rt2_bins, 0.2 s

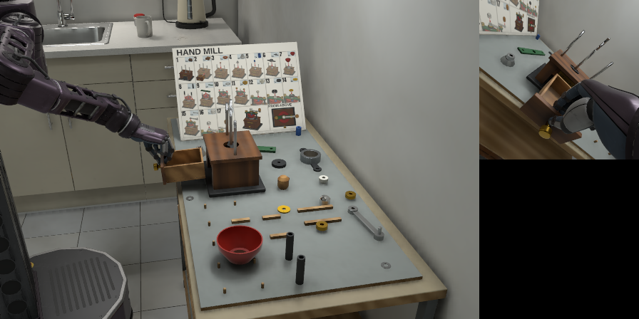R 342 -380 87, 18 -5 -98, 95 -25 18, 2, tips 13 31 105, 20 46 105, 6 45 105, -9 36 47, -19 35 43. Base. Camera 56 -1455 656, 38 80 -46, 90 -43 0

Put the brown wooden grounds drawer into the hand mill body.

0 134 129 126 129 143 128 255 128 128 128 128 128 128 128 128 128 128 128 128 128 128 128 128 128 128
